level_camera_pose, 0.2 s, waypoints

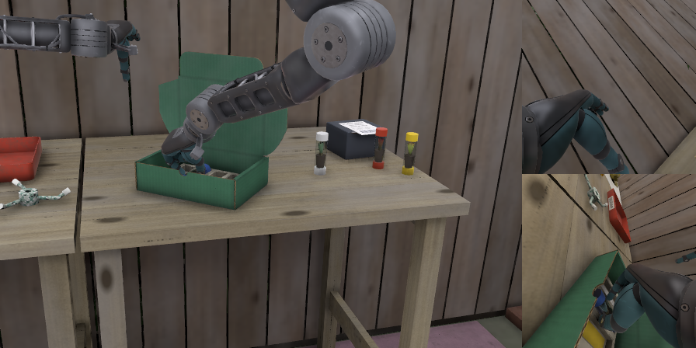R -145 422 1164, 21 85 48, -91 -1 42, 19, tips 14 23 124, 15 68 125, 6 45 63, -10 43 56. L -308 206 1375, 6 71 70, -6 70 -71, 96, tips 15 12 123, 21 -106 124, 4 -106 125, -13 -107 122. Base. Camera 458, 1 34 94, 100 -3 0
R464605541521585548409499542019t500500500i500500500m500500500r500500500 L423551594506571570494570429096t500500500i500500500m500500500r500500500 B500500500

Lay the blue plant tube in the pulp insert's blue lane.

R464603541522585548409500542019i500502500m500500502r500500501
